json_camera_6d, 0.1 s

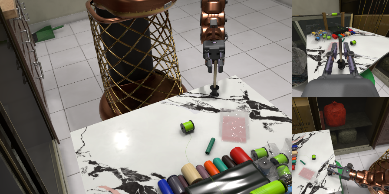R 217 -94 926, -14 62 -77, -99 0 17, 19. Camera 1281, -11 -78 -61
{"arm": {"position": [0.217, -0.094, 0.926], "rotation": [-0.104, -0.786, -0.609, -0.985, -0.002, 0.171], "gripper": 0.019}}

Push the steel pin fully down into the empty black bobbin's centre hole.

{"arm": {"position": [0.216, -0.096, 0.924], "rotation": [-0.104, -0.785, -0.610, -0.985, -0.002, 0.171], "gripper": 0.019}}
